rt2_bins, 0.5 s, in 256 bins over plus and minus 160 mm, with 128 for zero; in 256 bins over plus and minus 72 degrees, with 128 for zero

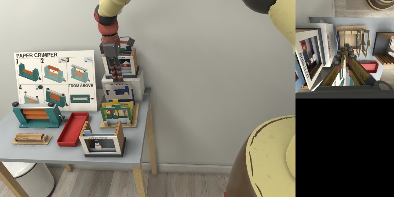R 651 -463 196, 1 -1 -100, -20 98 -1, 2. Base. Camera 281 300 719, 24 -75 -62, -97 -24 -8

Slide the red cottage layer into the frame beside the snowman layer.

0 127 148 183 128 128 100 255 128 128 128
